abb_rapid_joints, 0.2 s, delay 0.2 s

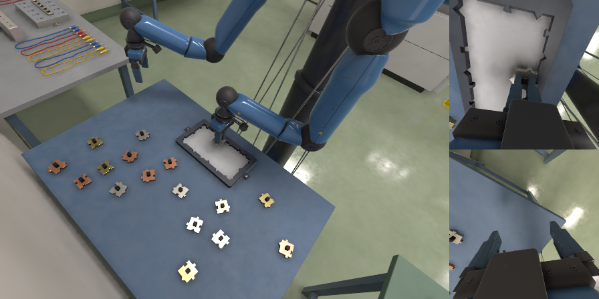R joints 20 19 95 0 -114 6, 512 -370 127, -1 0 -100, -44 -90 0, 94. L joints -43 -10 114 0 -104 -21, 293 14 43, 0 0 -100, -91 -42 0, 13. Torso joints 762. Base. Camera 594 519 791, -32 -48 -81, -91 40 12
T_ROB_R: MoveAbsJ [19.7,19.3,94.6,0.1,-114.2,6.4], vmax, fine, tool0;
T_ROB_R: g_MoveTo 94.0;
T_ROB_L: MoveAbsJ [-43.5,-9.7,114.3,0.0,-104.3,-21.5], vmax, fine, tool0;
T_ROB_L: g_MoveTo 12.6;
Set_torso [761.7];
Set_base [0.0,0.0,0.0];

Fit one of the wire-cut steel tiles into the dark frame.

T_ROB_L: MoveAbsJ [-43.5,-9.8,113.2,-0.1,-103.2,-21.5], vmax, fine, tool0;
T_ROB_L: g_MoveTo 0.0;
Set_base [0.1,0.2,0.0];
